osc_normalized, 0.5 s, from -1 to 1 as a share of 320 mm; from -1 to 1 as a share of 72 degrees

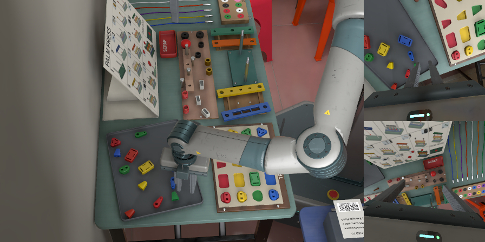R 597 85 977, 0 0 -100, 0 -100 0, 128. L 404 626 773, 0 0 -100, -99 -13 0, 28. Camera 170 1288 2029, 21 -57 -80, -95 -32 -2

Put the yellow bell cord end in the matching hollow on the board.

[0.001, -0.001, 0.000, 0.000, 0.000, 0.000, -1.00, 0.319, 0.039, -0.027, -0.003, 0.001, -0.176, 0.56]
